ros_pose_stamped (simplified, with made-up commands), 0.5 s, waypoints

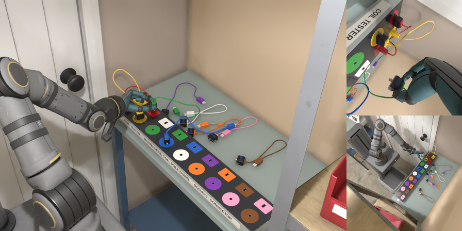R 457 246 994, 84 -44 -31, 48 87 7, 12, tips 13 23 104, 13 56 105, 6 38 52. Base. Camera -149 -612 1838, 48 60 -65, 79 -62 1
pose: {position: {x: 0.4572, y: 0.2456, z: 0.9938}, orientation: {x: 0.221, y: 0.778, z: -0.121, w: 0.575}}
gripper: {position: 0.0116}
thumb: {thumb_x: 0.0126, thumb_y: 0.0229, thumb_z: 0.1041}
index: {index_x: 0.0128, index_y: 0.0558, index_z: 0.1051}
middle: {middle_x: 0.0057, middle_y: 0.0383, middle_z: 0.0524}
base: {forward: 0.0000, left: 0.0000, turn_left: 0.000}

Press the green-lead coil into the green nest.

pose: {position: {x: 0.4492, y: 0.2408, z: 0.9408}, orientation: {x: 0.218, y: 0.769, z: -0.139, w: 0.585}}
gripper: {position: 0.0000}
thumb: {thumb_x: 0.0128, thumb_y: 0.0328, thumb_z: 0.1014}
index: {index_x: 0.0143, index_y: 0.0454, index_z: 0.1023}
middle: {middle_x: 0.0057, middle_y: 0.0373, middle_z: 0.0532}
